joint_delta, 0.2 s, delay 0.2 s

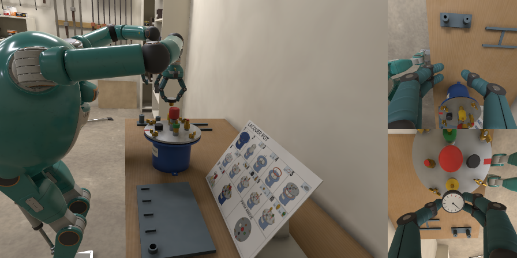R joints 114 36 -70 84 -82 96 74, 497 8 284, 1 0 -100, -100 0 -1, 34, tips 0 -26 144, 12 26 146, -12 25 146. L joints 111 86 -75 115 -72 92 54, 434 272 301, 1 0 -100, 100 0 1, 33, tips 0 26 146, 12 -24 147, -12 -24 147. Torso joints 435. Base. Camera 296 -1024 561, 27 89 -37, 96 -26 9

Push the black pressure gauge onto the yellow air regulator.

R483514493514495499481486t500534484i500471489m500473490 L500500500500500500500499t500500500i500500500m500500500
